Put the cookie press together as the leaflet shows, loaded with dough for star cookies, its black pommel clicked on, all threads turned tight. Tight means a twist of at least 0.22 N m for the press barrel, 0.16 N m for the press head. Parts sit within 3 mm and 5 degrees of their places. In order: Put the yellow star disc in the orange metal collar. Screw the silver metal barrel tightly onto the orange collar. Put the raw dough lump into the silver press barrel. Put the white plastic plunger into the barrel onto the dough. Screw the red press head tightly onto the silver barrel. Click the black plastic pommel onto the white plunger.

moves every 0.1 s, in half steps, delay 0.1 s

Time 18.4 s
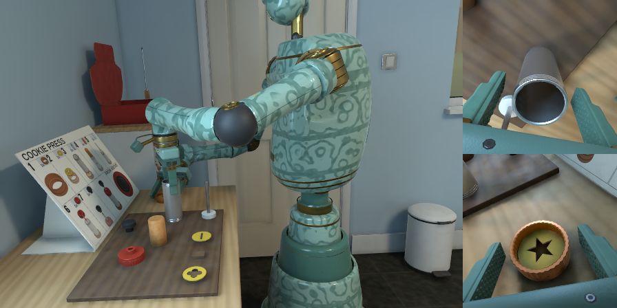C514 R433605520472547416405500531077e513575598 L450581478500600500462500593072e500528424

R500500500500500500460
R502500501500500500490 L500498500500500500492
R502500501500500500490 L499486502500488500500
R500500500500500500490 L499464504500466500500
L494444521500442500500
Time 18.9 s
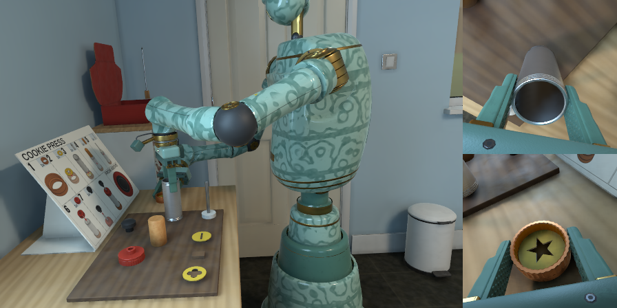C514 R434605520473547416405500531058e514575598 L450581478500600500459500591049e499528423

L483430543500422500500e466468532
L474434567498410499500e453460552
R502500501 L470450581498404499500e450464568
L468468590500400500500e453474577
L467480592500400500500e460482584
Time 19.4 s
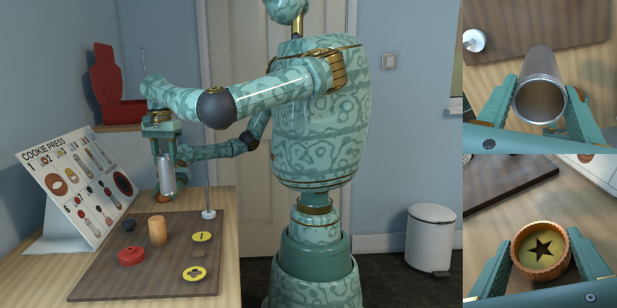C514 R433605520472547416405500531058e513575598 L445565494500600499405500532049e490520434

L467494592500402500500e465488588
L466508593500400500500e471492593
L469528586499404502500e481512593
L474544574500410503500e492528583
L481552552500426503500e502540564
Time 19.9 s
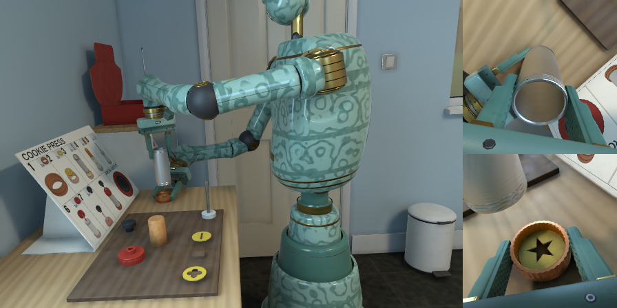C514 R433605520473547416405500531058e513575598 L437566516501600499413500452049e482518459

L490548528502444501500e504538539
L496532512502464501500
L499514504
hold
hold
